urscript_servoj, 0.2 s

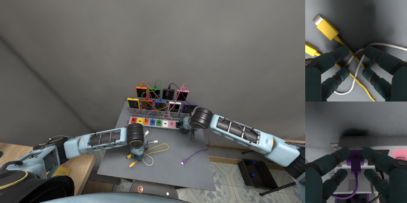R joints 52 49 -75 118 43 -79 -22, 454 -155 64, 34 1 -94, -1 100 1, 15, tips 19 -16 131, 19 16 132, -19 20 132, -19 -22 133. L joints 29 39 -68 127 41 -98 -117, 291 98 20, 0 0 -100, 98 -20 0, 20, tips 19 18 131, 19 -18 131, -19 -18 131, -19 18 131. Torso joints 745. Base. Camera 131 10 624, 66 8 -75, 13 -99 0
servoj([0.9002, 0.8603, -1.3123, 2.0655, 0.7503, -1.3870, -0.3896]) # right
rq_move(220) # right
set_thumb([0.019, -0.016, 0.131]) # right
set_index([0.019, 0.016, 0.132]) # right
set_middle([-0.019, 0.020, 0.132]) # right
set_ring([-0.019, -0.022, 0.133]) # right
servoj([0.5114, 0.6761, -1.1941, 2.2126, 0.7221, -1.7148, -2.0354]) # left
rq_move(210) # left
set_thumb([0.019, 0.018, 0.131]) # left
set_index([0.019, -0.018, 0.131]) # left
set_middle([-0.019, -0.018, 0.131]) # left
set_ring([-0.019, 0.018, 0.131]) # left
set_torso([0.745])
set_base([0.000, 0.000, 0.0000])

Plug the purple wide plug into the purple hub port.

servoj([0.9100, 0.8487, -1.3102, 2.0569, 0.7626, -1.4050, -0.3940]) # right
rq_move(221) # right
set_middle([-0.019, 0.021, 0.131]) # right
servoj([0.5110, 0.6761, -1.1948, 2.2117, 0.7204, -1.7138, -2.0356]) # left
rq_move(211) # left
set_middle([-0.019, -0.017, 0.131]) # left
set_ring([-0.019, 0.017, 0.131]) # left
set_base([0.000, 0.000, -0.0001])
